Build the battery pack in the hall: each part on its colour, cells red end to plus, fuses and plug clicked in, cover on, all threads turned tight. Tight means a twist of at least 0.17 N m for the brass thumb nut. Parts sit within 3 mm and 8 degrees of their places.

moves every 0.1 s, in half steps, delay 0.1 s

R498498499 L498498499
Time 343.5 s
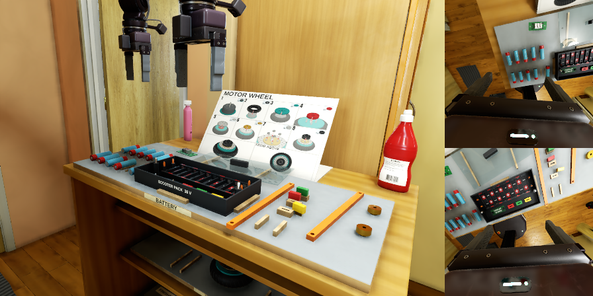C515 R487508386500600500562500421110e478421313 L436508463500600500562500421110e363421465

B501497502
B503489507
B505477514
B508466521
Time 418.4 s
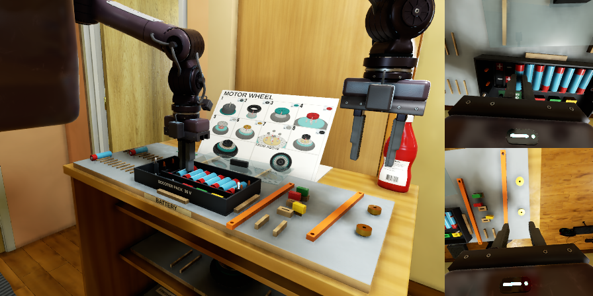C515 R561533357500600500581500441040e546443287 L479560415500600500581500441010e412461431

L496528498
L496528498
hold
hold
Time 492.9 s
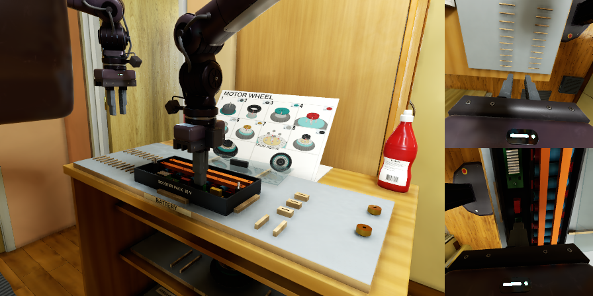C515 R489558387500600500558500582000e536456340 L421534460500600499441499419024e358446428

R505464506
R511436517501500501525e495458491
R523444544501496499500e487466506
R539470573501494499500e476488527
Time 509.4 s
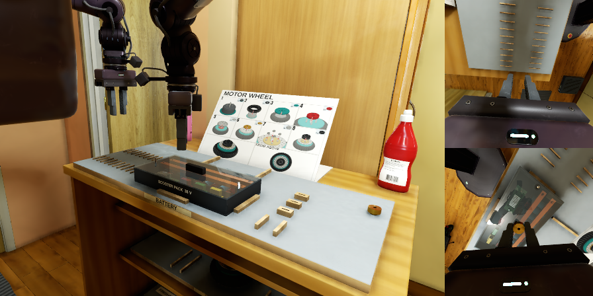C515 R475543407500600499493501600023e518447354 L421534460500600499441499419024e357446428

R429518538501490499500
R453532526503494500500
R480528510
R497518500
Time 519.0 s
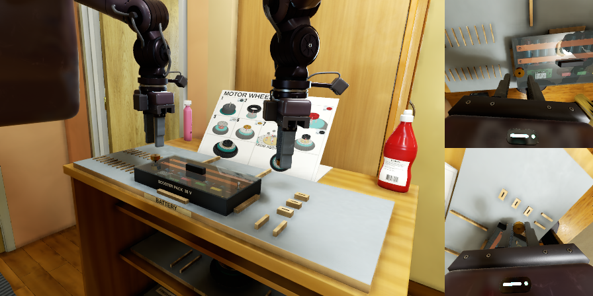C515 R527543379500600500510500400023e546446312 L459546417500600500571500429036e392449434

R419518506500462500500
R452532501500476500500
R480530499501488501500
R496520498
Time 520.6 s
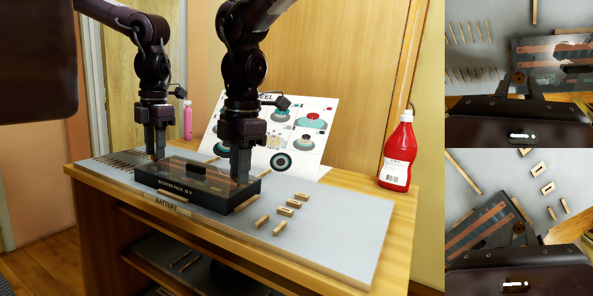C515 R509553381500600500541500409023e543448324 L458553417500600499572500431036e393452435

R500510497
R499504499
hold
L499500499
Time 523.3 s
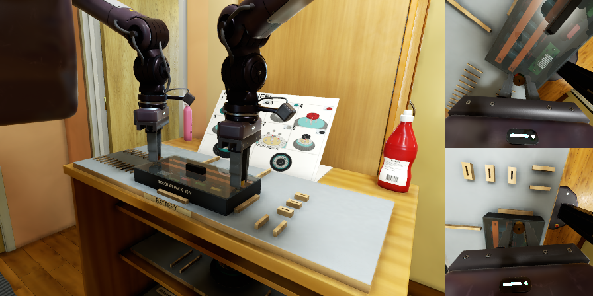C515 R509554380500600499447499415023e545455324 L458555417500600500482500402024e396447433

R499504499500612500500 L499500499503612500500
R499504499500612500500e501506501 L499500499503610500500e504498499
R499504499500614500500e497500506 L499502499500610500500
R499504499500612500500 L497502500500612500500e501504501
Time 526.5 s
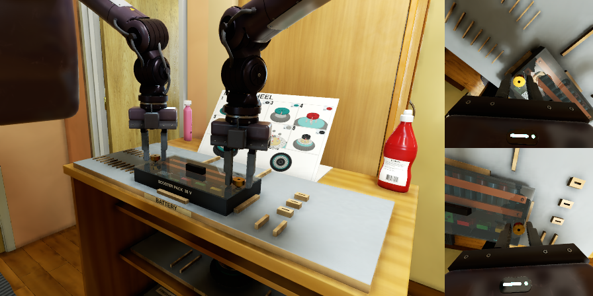C515 R509555380500600500598500479031e546459323 L458555417500600500599500517032e399442431

R497498500500390500500 L499498499500390500500
R499498499500388500500 L499498499500390500500
R499498499500390500500e493476507 L499500499500390500500
R499498499500390500500 L499500499500390500500
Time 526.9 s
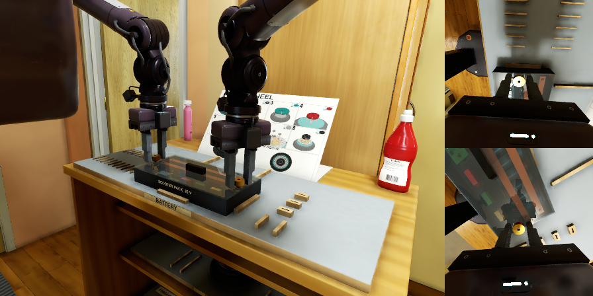C515 R509555380500600499582500558031e545456323 L458555417500600500554500584032e396448433

R499498499500388500500 L499498499500388500500
R497498497500390500500e491480508 L499498499500390500500e498518504
R499498499500390500500 L499500499500390500500
R500498497500388500500e490476509 L500498497500388500500
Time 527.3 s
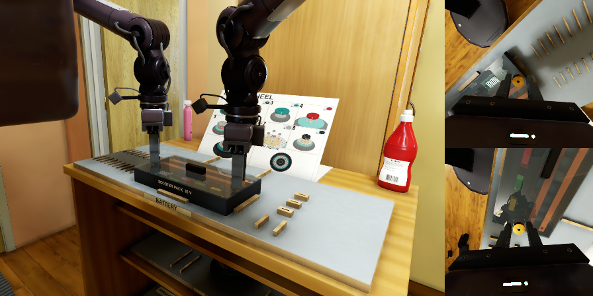C515 R509555380500600499511501599031e543450325 L458555417500600500473500596032e394453435

R500498497500388500500 L499498499500388500500
R499498499500390500500 L499500499500390500500
R499498499501390501500 L497500497501390501500e504516502
R499498499501390501500e497494503 L499498499501390501500e506496497
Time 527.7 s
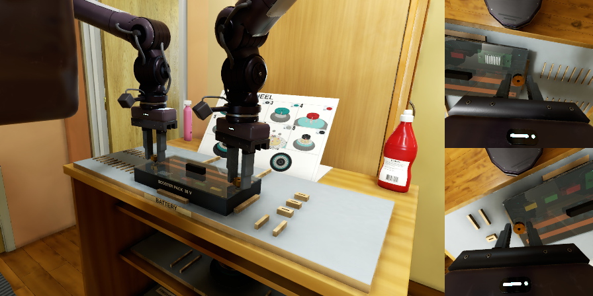C515 R509555380500600499433501574031e541445326 L458555417500600500410500544032e392458436

R500498497500390500500e500502503 L500498497500388500500e504496499
R499500499500388500500e501508504 L500498497500388500500
R499498499500388500500 L499500499500390500500e504496499
R499498499500390500500e500504503 L499500499500390500500
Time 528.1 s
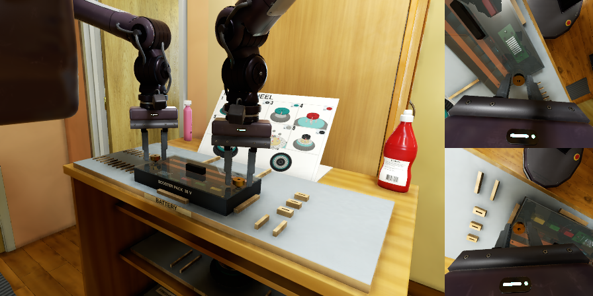C515 R509555380500600499400500499031e540445327 L458555417500600500408500461032e393458436

R499498499500390500500 L499498499500390500500e503504500
R500498497501390501500e501502501 L499498499500388500500e503498497
R499498499501388501500 L499498499500388500500
R497498497500388500500e501508501 L497498497500390500500e503502500
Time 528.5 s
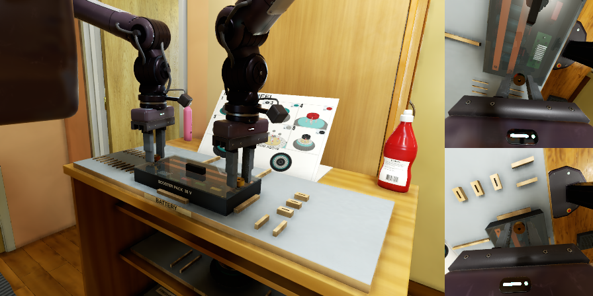C515 R509555381500600500434499425031e540444326 L458555417500600500468500405032e393457436

R499498499500390500500 L497500497500390500500e504496499
R499498499500390500500 L499498499500390500500
R499498499500390500500 L499498499500390500500e501514501
R499498499500414500469 L499498499500414500469
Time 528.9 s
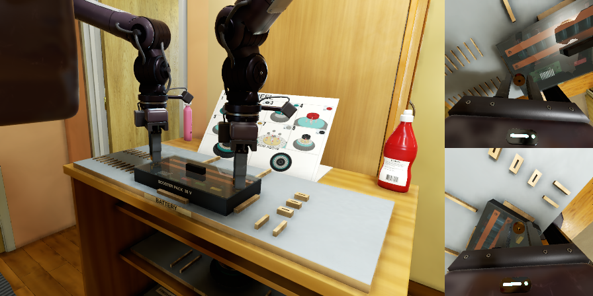C515 R509554380500600499513499401031e539443327 L458555417500600500549500413032e392458436

R499498499500458500500 L499498499500458500500
hold
hold
hold
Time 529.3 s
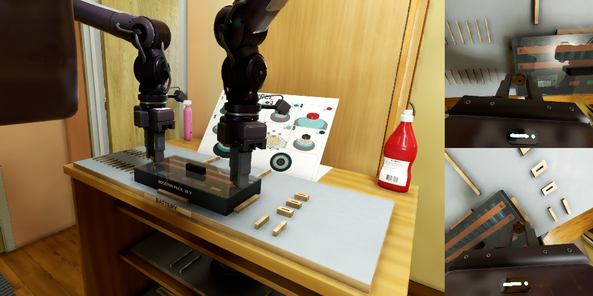C515 R509554381500600499541499409024e538440328 L458555417500600500572500431027e392460436

hold
R499500499500526500500 L497500500500526500500
R499500499500570500500 L497500500501570501500
R499500499500600500500 L497500500501600501500e509480498
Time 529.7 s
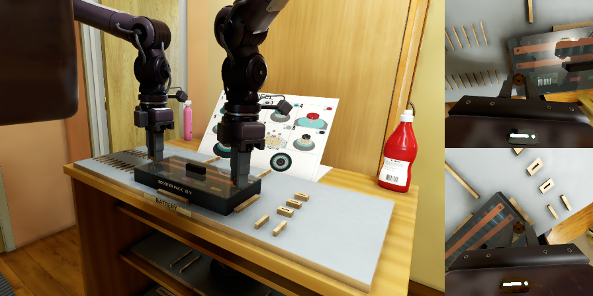C515 R509554380500600499526499404023e538441328 L458555417500600500561500421024e392459436

R499500499500610500500 L497500500500610500500
R499500499501612499500 L497500500501612499500
R499500499501610499500 L497500500501612499500e513480494
R499500499500610500500 L497500500501610501500
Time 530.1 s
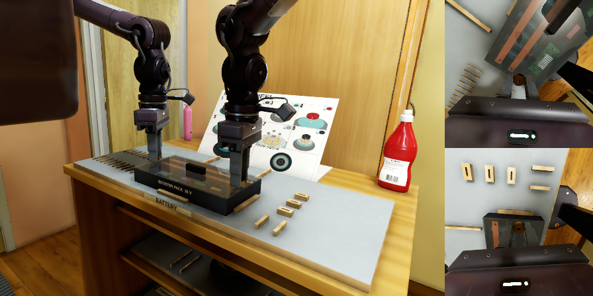C515 R509554380500600499446499416023e541446326 L458555417500600500482500402024e393456435

R499500499500612500500 L497500500501610499500
R499500499500612500500e507520499 L497500500501612499500e509476492
R499500499499610499500 L497500500503612500500
R499500499499610499500 L497500500503610500500
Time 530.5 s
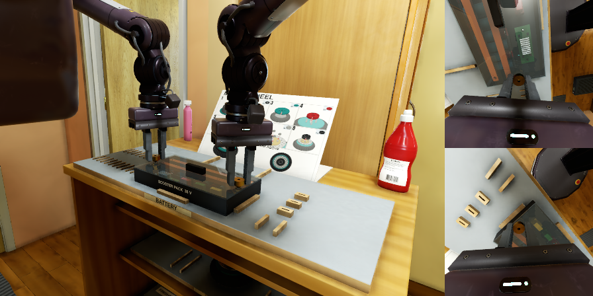C515 R509554380499600500401499484023e544452324 L458555417500600500414500448024e395451434

R499500499500610500500 L497500500501610499500e513478491
R499500499500612500500 L497500500501612499500
R499500499499612499500e501518504 L497500500501612499500
R499500499499610499500e500510503 L497500500501610499500e506494497
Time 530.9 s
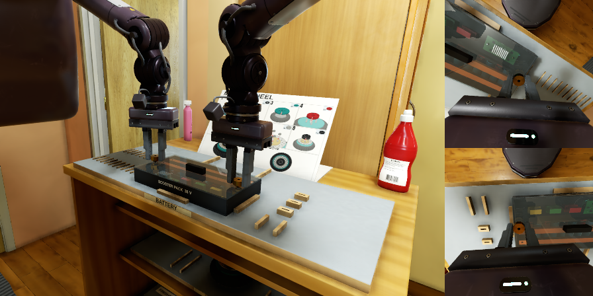C515 R509554380499600500423500564023e545457323 L458555417500600500405500530024e397445432

R499500499500610500500e497498506 L497500500501610499500
R500500497499612499500 L497500500500612500500e503500500
R500500497499610499500e500508503 L497500500500612500500e500506503
R500500497500610500500e497496506 L497500500500610500500e497506503
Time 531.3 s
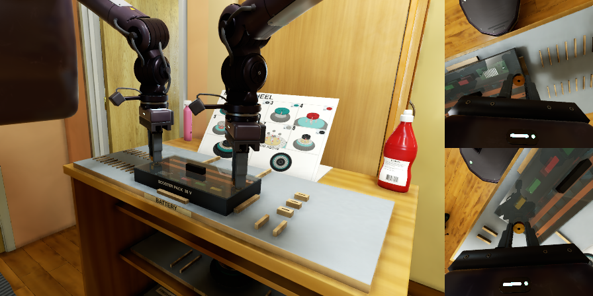C515 R509555380500600500496500600023e545458323 L458555417500600500459500591024e398443431

R500500497500612500500 L497500500500610500500e501504501
R500500497497612500500e500504503 L497500500500610500500
R500500497499610501500e497496506 L497500500500610500500e503504500
R500500497500610500500 L497500500500610500500
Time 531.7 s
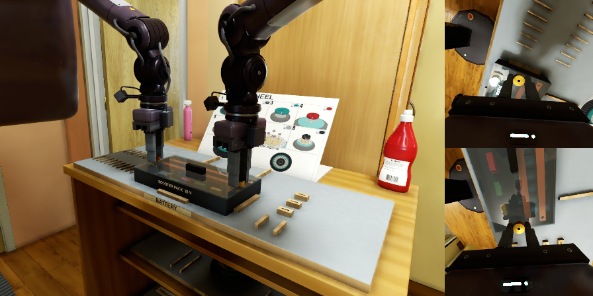C515 R509555381500600500572500569023e545458323 L458555417500600500541500591024e398443431

R500500497497612500500e498504504 L497500500500612500500e500506503
R500500497499612501500e497496506 L497500500500612500500
R500500497500610500500 L497500500500610500500
R500500497500584500500 L497500500500586500500
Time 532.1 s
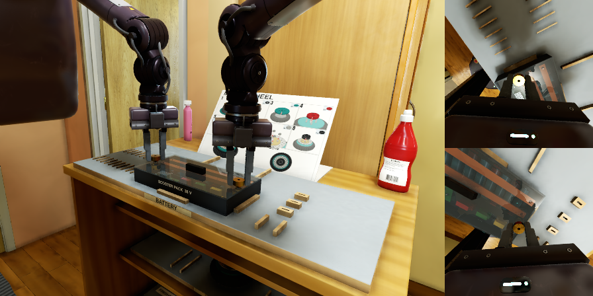C515 R509555381500600500600500492023e545457323 L458555417500600500595500530024e398443431

R500500497499540501500 L497500500500542500500
Re497498506
hold
R500500497500500500500
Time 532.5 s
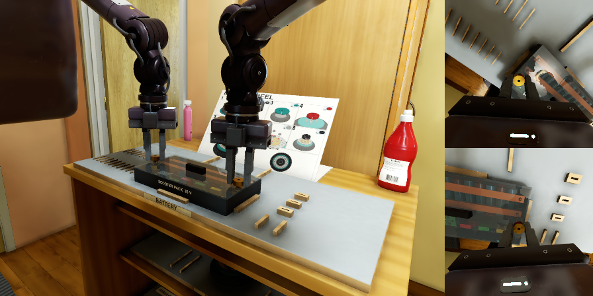C515 R509555381500600500593500464023e546459323 L458555417500600500600500501024e399441430

hold
hold
R500500497500498500510 L497500500500498500510
R500500497500498500507 L497500500500498500507
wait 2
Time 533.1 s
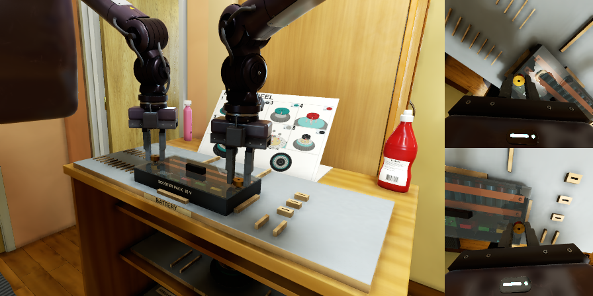C515 R509555381500600500593500464023e546459323 L458555417500600500600500502024e399441430

hold
hold
R496498498500474500500 L499498499500474500500
R496498498500430500500 L500498497500430500500
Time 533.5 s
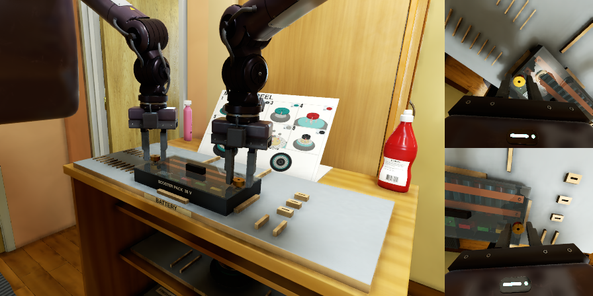C515 R510555380500600500594500466030e546459322 L458555417500600500600500504031e399441430

R497498500500400500500e494482508 L497500497500400500500
R499498499500390500500 L499500499501390499500
R499498499500388500500e493476507 L499498499500390500500
R497500497500390500500 L499498499500390500500
